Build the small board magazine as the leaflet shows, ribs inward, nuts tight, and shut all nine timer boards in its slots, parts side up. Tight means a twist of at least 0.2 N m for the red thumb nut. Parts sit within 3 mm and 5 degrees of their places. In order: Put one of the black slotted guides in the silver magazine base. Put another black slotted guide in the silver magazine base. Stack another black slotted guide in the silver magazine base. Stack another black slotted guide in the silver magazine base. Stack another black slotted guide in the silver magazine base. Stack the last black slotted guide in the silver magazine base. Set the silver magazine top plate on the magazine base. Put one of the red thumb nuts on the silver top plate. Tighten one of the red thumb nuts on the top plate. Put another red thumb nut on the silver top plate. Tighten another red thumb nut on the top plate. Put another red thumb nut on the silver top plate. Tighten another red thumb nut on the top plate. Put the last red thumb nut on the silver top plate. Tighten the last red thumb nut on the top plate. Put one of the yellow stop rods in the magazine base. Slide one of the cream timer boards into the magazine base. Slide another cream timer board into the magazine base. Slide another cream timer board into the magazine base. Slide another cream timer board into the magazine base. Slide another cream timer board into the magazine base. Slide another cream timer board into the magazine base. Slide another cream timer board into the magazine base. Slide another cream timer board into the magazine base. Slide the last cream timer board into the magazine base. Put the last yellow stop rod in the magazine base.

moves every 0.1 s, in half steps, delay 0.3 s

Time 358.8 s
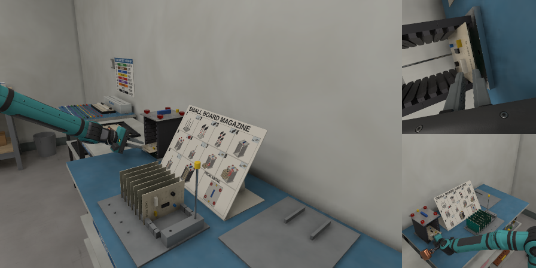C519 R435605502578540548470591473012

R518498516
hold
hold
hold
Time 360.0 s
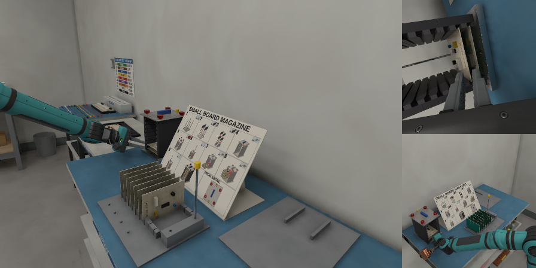C519 R432605499578540548470592473012

R495494349543514520500
R504494346548516523500
R508494343550516525500
R508494345550516525500
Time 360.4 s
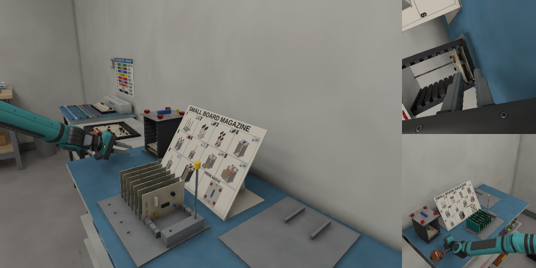C519 R426605477578537551462592491017

R509496353546514524500
R507496364541512520500
R509496376539512519500
R510494385537512519500
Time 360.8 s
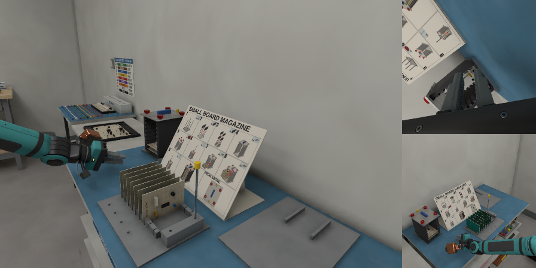C519 R427604452577533554450584520017

R515494391535510519500
R517492395535510519500
R524490398533508518500
R526490399533508518500
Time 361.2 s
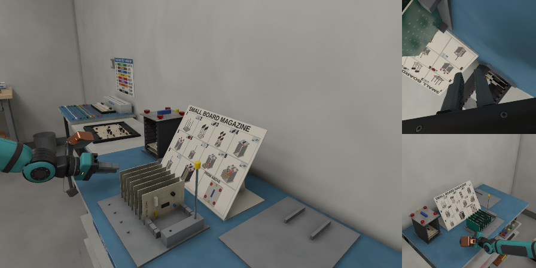C519 R429603432577529557443572540017

R532488398535508519500
R539486393537508521500
R549482388540508523500
R562480384542508526500
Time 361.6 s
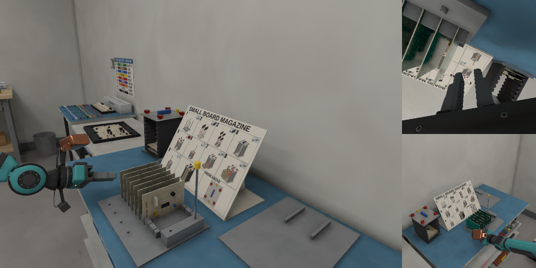C519 R433602415576526559438556555017

R574476380544510528500
R582474379546510528500
R584472381546508528500
R578476394542506524500
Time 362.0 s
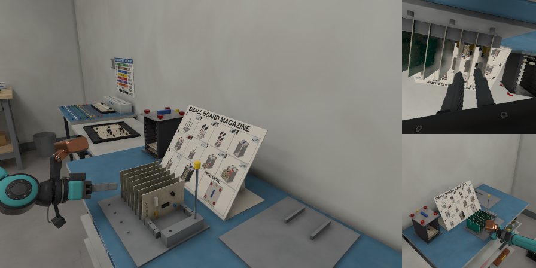C519 R442599397575523562434532568017

R566478414535506519500
R553484444524504513500
R539488474
R523492495507502503500
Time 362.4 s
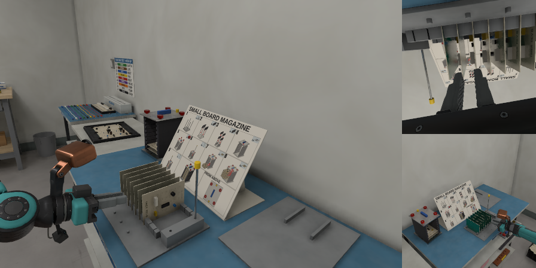C519 R455595379574519564434505575017

hold
R502496502
hold
hold
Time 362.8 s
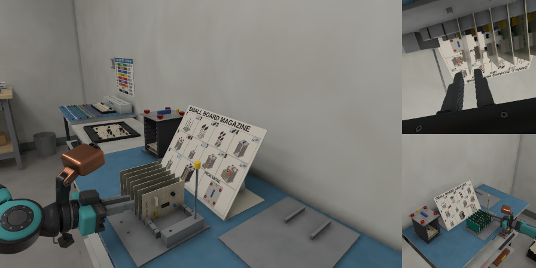C519 R461594376575518564435498576017

hold
hold
hold
R496496501
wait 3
R505502505
R512508512
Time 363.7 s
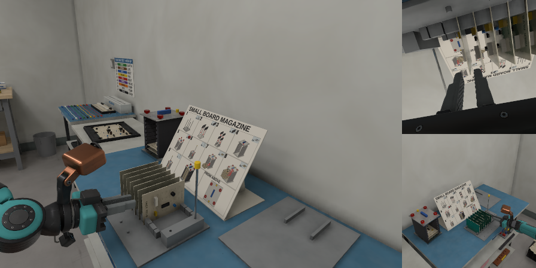C519 R461594376575517564435498576017

R528516524
R537518533
R537516531
R528510526
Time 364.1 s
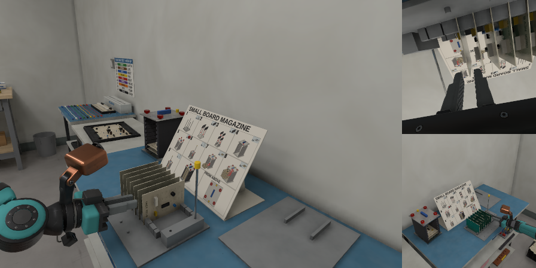C519 R463595378575517564435498576017

R516506514
hold
R500498502
hold
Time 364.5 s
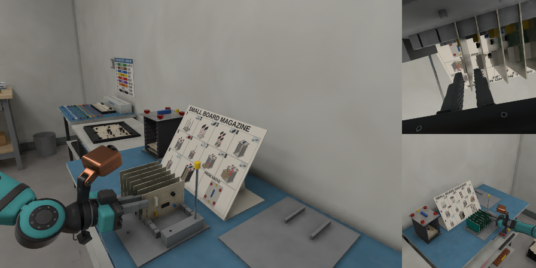C519 R468598383575517564435498576017

hold
R498498500500500500482
hold
hold
hold
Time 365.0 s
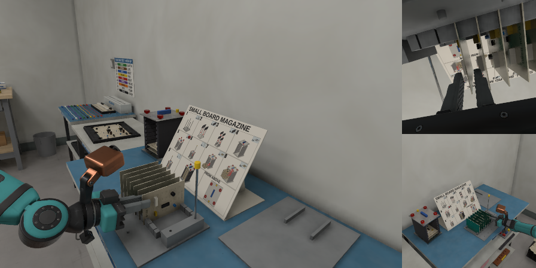C519 R469598383575517564435498576010

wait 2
R493486495
R487474492
R480458485
R473450482
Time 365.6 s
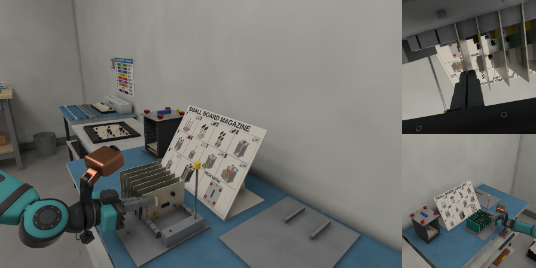C519 R469598383575517564435498576001

R476444485497500496500
R481438495493498491500
R490422514485498482500
R494406531476498475500
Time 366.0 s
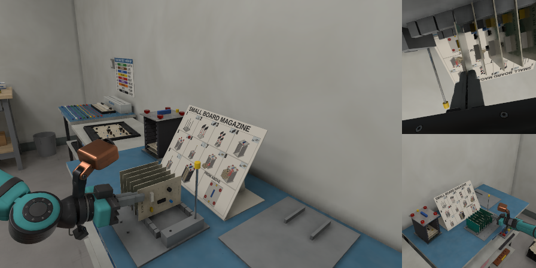C519 R465591380575518564435498576001

R489406552471498470500
R477418568467498466500
R458450589465496465500
R443476607462496463500
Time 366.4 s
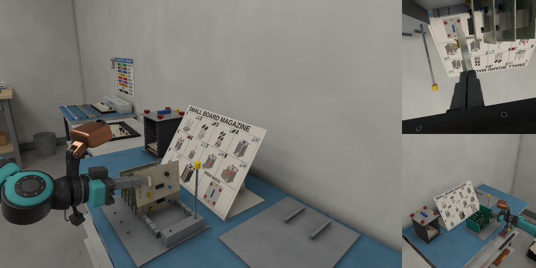C519 R464578384576516563435515575001

R430498621462496463500
R425508626462498463500
R426514620465498465500
R429514613467498468500
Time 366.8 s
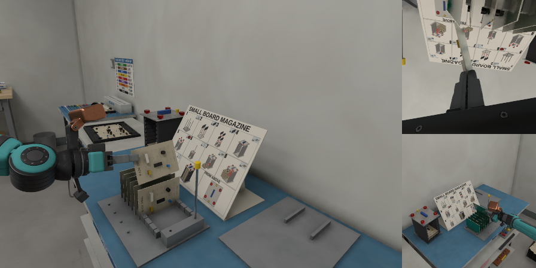C519 R457572401578513561440543567001

R432516607470498472500
R436516604470498474500
R438514604470498474500
R438516604470498474500
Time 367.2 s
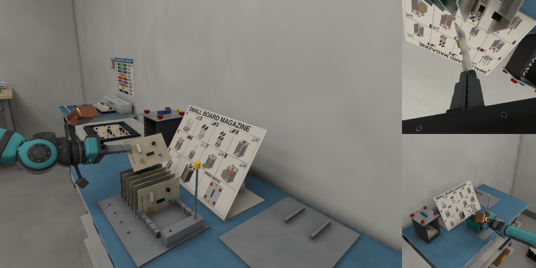C519 R445574420580510559450566556001

R437520608468498474500
R433526613468498472500
R432536621464500471500
R433546625461500469500
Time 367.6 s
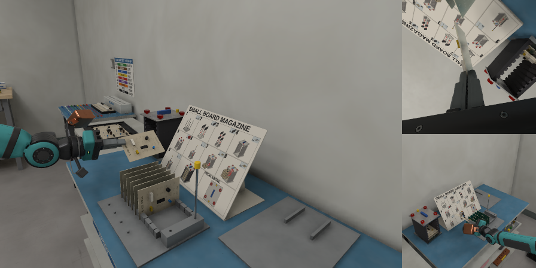C519 R435577438581508558461581543001

R437560628459500469500
R441570626461500469500
R445578621461500469500
R449580610464502471500
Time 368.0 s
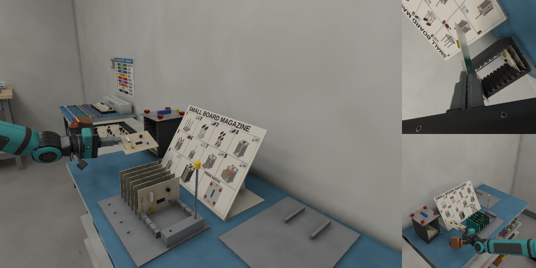C519 R424584458583506556476594524001

R459570593468502476500
R470554573477500483500
R487532550486500490500
R501514532
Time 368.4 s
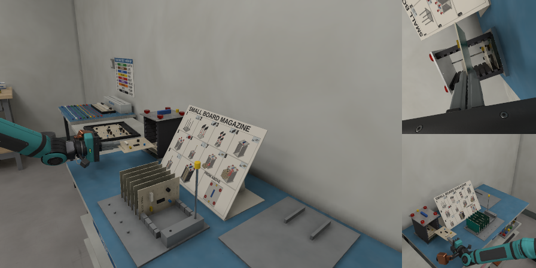C519 R416597477584504554492600504001

hold
R505498505
R502498500500498500500
hold
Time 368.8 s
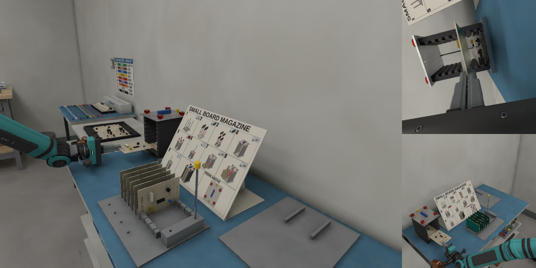C519 R415602484585504553497600498001

R500498498
hold
hold
hold
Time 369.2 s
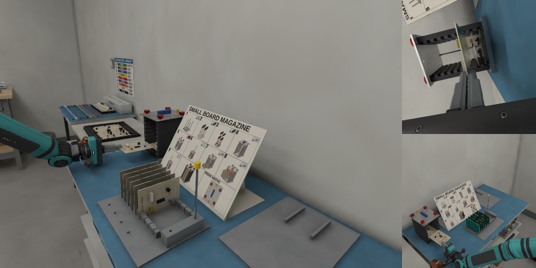C519 R415602484584504554497600497001

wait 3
R502498498
R504498499
R507498503500502498500
R509498505
R509498507
R509498507
R509498509
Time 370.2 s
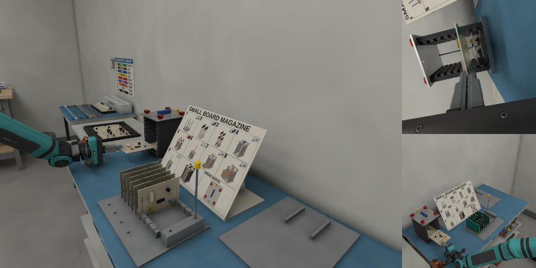C519 R416602485584504554497600497001

R509498509
R507496507
R505496503
hold
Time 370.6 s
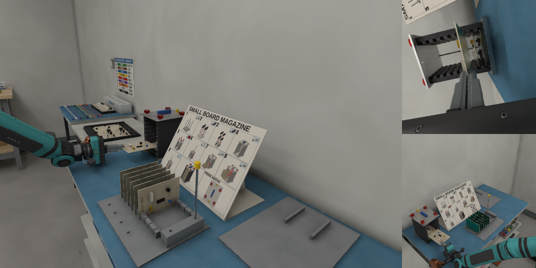C519 R418602486585504553497600497001

hold
hold
R509496505
R518496514
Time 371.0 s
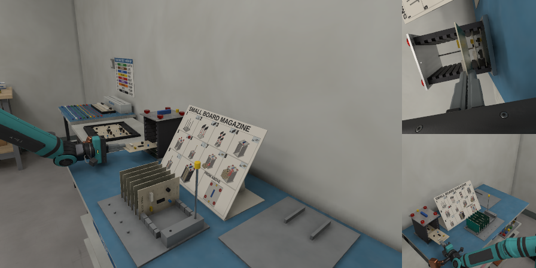C519 R419602487585504553497600497001

R535498529
R546498540
R546498540
R537496531
hold
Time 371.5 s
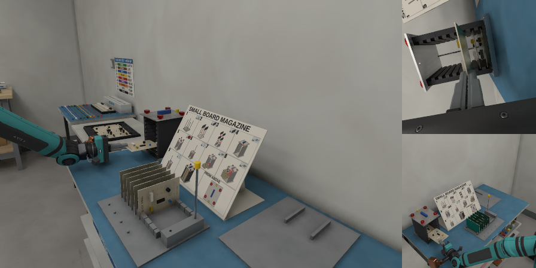C519 R422602490585504553497600497001

hold
R502496500
hold
hold
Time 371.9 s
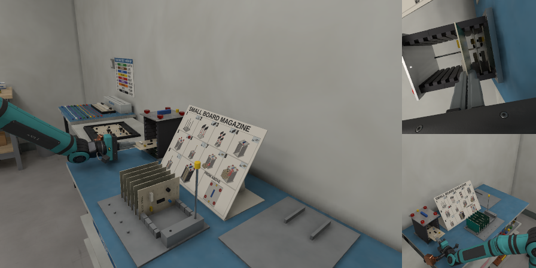C519 R428602495585504553497600497001

R500498500500500500514
R500498498500500500512
hold
hold
hold
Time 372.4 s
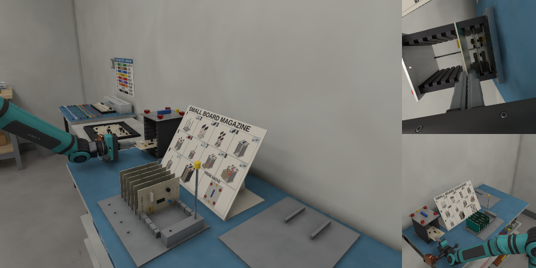C519 R428602496585504553497600497011

hold
R500498500495500507500
R502500502486500516500
R504502501478500527500
R504504501471500535500
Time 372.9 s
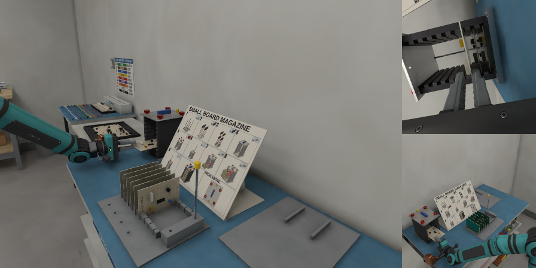C519 R428602496585505553497600496012

R505506503467500537500
R507504509471498535500
R519500521479498525500
R531498532
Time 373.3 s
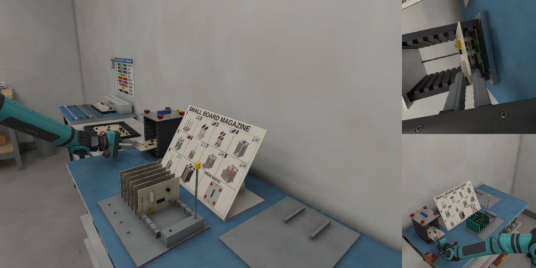C519 R429603496582527550480596481012

R535498535
R533498530
R514496510
R495496493
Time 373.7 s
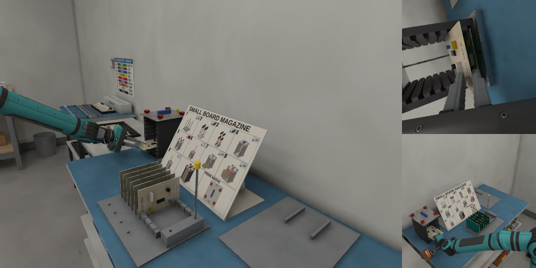C519 R433604501578540548470591473012

R479494479
R472492474
R477484479
R486478488
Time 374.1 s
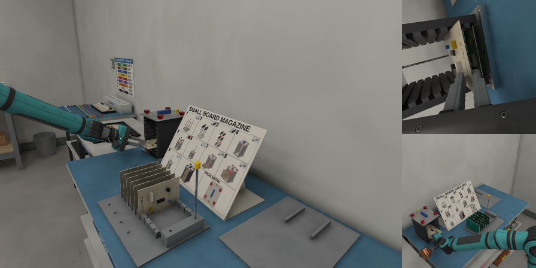C519 R434603501578540548470591473012

R500480500
R514488510
R525494521
R532496528
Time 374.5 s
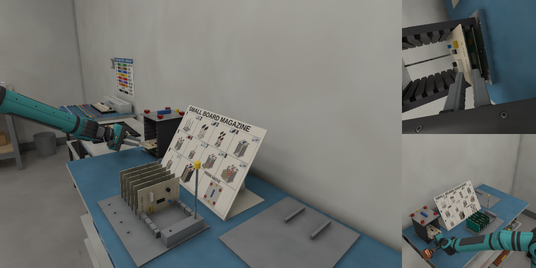C519 R431601499578540548470591473012

R535498531
R535496531
R532498528
R527496522
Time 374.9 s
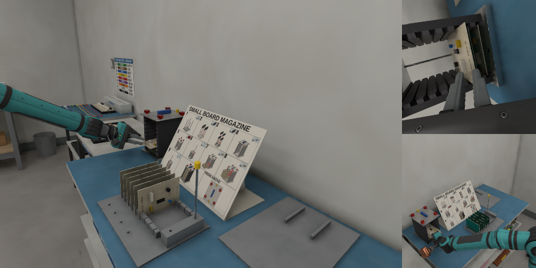C519 R436601503578540548470591473012

R518496514
hold
hold
hold
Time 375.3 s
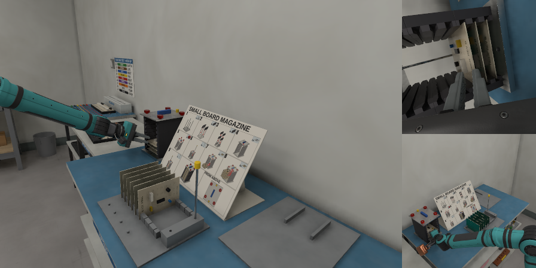C519 R441601507578540548470591473012

hold
R490498489
R477498477
R451496454
R430496431
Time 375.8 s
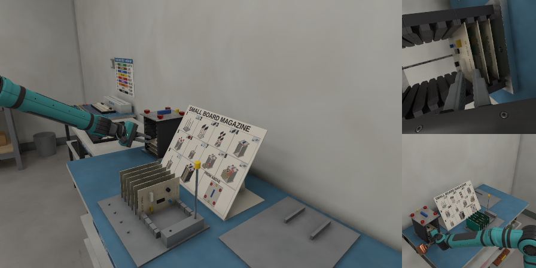C519 R441601507578540548470591473012

R422496406507502503500
R427496385515504508500
R453496367530510514500
R477494352541514518505
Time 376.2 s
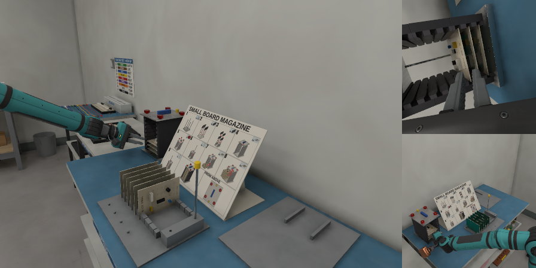C519 R432600498578540548470592474012

R496494343550516523500
R503492340552516525500
R504494344552516525500
R503494350550516525500
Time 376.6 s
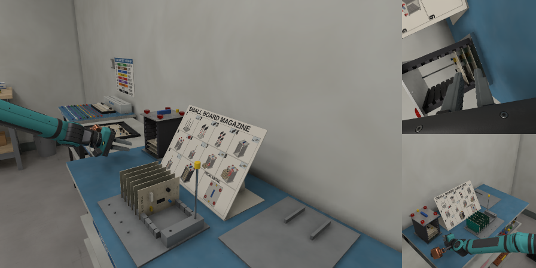C519 R426600475578537551460592495017

R503494364546514524500
R505494378539512521500
R507496390537510519500
R508496398535510517500
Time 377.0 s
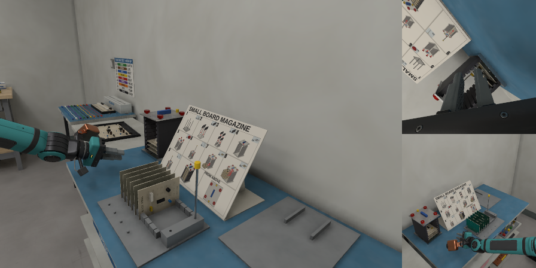C519 R427599450577532555449582524017

R510496404533510518500
R515494407531508516500
R518494411531508516500
R522492410531508518500
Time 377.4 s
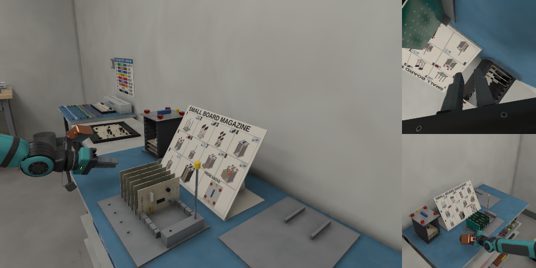C519 R428598433577529557442570543017

R527492409533508518500
R531494407533508520500
R541492403535506521500
R552490396540506523500
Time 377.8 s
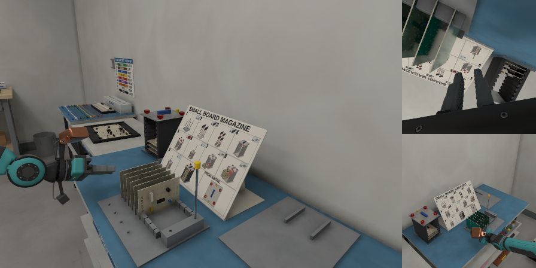C519 R432597418577526559438555557017

R563490388542508526500
R572490383546508528500
R576490382546508528500
R572490395542506526500
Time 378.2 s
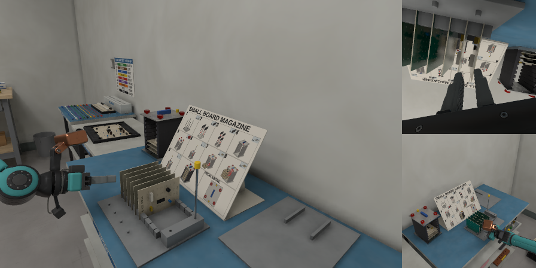C519 R439596402575522562435533568017

R562490412535506521500
R549490447524504515500
R537492475
R523494495
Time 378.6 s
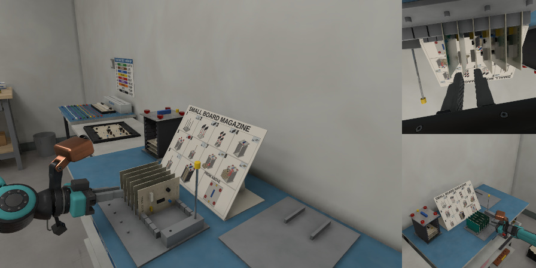C519 R451595384574519564434505575017

R510498499502502500500
hold
hold
hold
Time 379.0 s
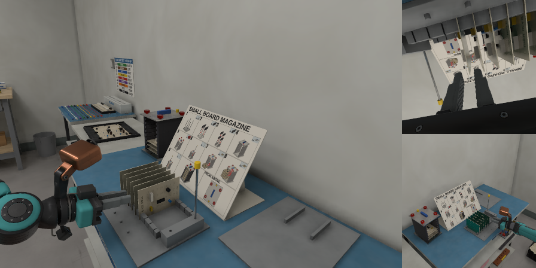C519 R456594381574518565435498576017

R505502505
R514506512
R528514524
R537518533
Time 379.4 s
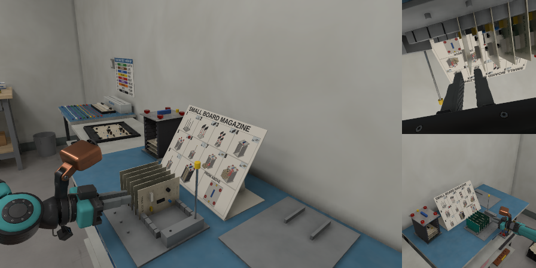C519 R457594381575517564435498576017

R537516533
R530512526
R516506516
R507500507500500500500
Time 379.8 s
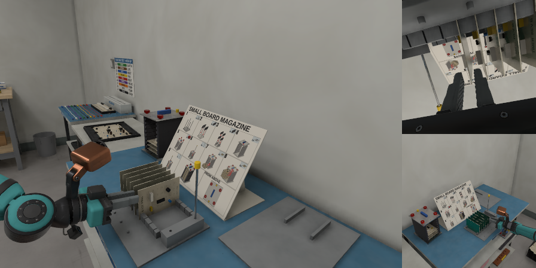C519 R462597386575517564435498576017

hold
hold
hold
R498498500500500500482
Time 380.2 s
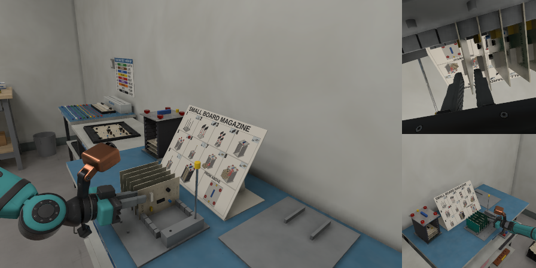C519 R465598388575517564435498576017

hold
hold
hold
hold
hold
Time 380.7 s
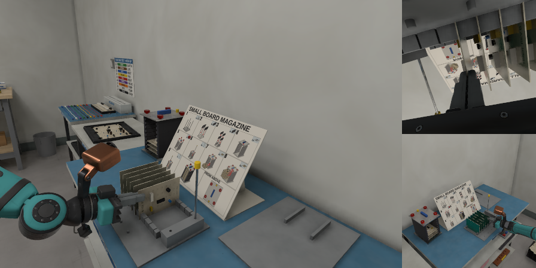C519 R464598388575517564435497576001

R493486493
R486474488
R479456483
R475446481
R478438489495500495500
R486434502490500489500
R495416521481498479500
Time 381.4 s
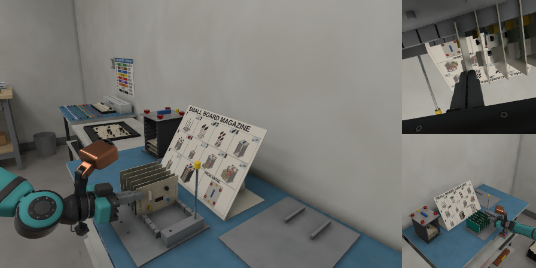C519 R463594386575518564435497576001

R502402540474498471500
R493404564469498464500
R477422582464498461500
R456454603462496459500
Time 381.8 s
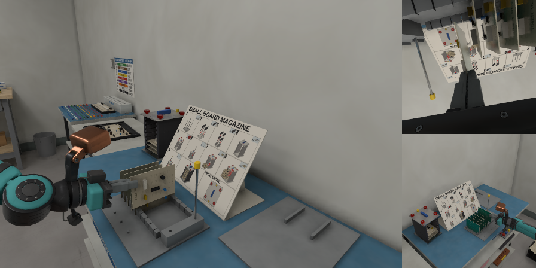C519 R461583387575517564435507575001

R438480618462496459500
R432498621464498463500
R432508615467498466500
R435510608467498470500
